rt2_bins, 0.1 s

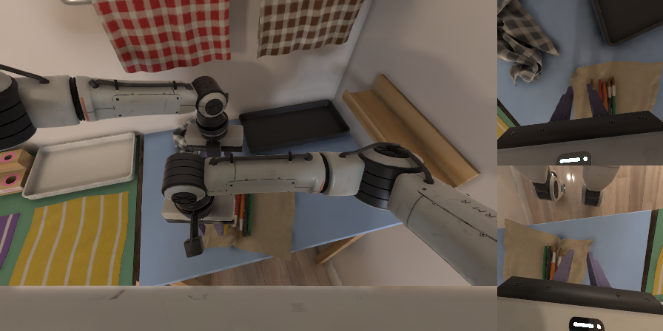R 312 92 38, 2 0 -100, 3 100 0, 34. L 485 78 37, -2 0 -100, -4 -100 0, 34. Base. Head 0 56. Camera 141 0 574, 56 0 -83, 0 -100 0

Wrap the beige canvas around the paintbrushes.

0 127 128 126 128 128 128 187 129 128 126 128 128 128 187 128 128 128 128 128
